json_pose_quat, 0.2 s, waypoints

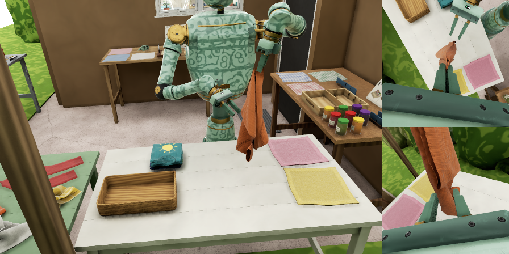R 458 -3 1133, 69 55 -47, 63 -78 0, 32. L 539 78 1361, -8 -26 -96, -77 63 -11, 3. Base. Camera 1668 -267 1736, -88 4 -48, 7 100 -5
{"right": {"position": [0.458, -0.003, 1.133], "rotation": [0.170, -0.809, -0.287, -0.484], "gripper": 0.032}, "left": {"position": [0.539, 0.078, 1.361], "rotation": [0.090, 0.417, -0.899, 0.102], "gripper": 0.003}, "base": [0.000, 0.000, 0.000]}

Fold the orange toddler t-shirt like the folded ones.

{"right": {"position": [0.449, -0.013, 1.141], "rotation": [0.170, -0.810, -0.287, -0.483]}, "left": {"gripper": 0.000}}
